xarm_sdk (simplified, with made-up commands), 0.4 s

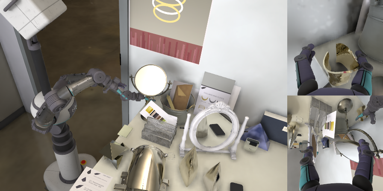R 438 -56 261, 71 22 -67, -29 96 0, 83, tips 0 -50 96, 8 49 96, -8 49 97. L 563 182 55, 86 44 -26, 45 -89 0, 79, tips 0 46 96, 8 -44 97, -8 -44 97. Camera 609 -1022 1048, -6 77 -64, 99 11 4
right.set_servo_cartesian([438.5, -56.3, 261.1, 179.7, 48.1, -163.1])
right.set_gripper_position(850)
right.move_thumb(0.0, -49.7, 96.1)
right.move_index(7.6, 49.3, 96.4)
right.move_middle(-7.6, 49.3, 96.7)
left.set_servo_cartesian([562.8, 181.8, 54.9, 179.9, -75.0, 27.1])
left.set_gripper_position(809)
left.move_thumb(0.0, 46.0, 96.0)
left.move_index(7.6, -44.5, 96.6)
left.move_middle(-7.6, -44.5, 96.6)

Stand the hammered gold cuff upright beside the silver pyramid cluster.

right.set_servo_cartesian([438.6, -56.3, 261.0, 179.7, 48.1, -163.2])
right.move_thumb(0.0, -49.0, 96.2)
right.move_index(7.6, 48.4, 96.7)
right.move_middle(-7.6, 48.3, 96.9)
left.set_servo_cartesian([561.3, 179.2, 51.7, 180.0, -75.0, 27.0])
left.set_gripper_position(750)
left.move_thumb(0.0, 41.9, 96.1)
left.move_index(7.6, -40.5, 96.6)
left.move_middle(-7.6, -40.5, 96.6)
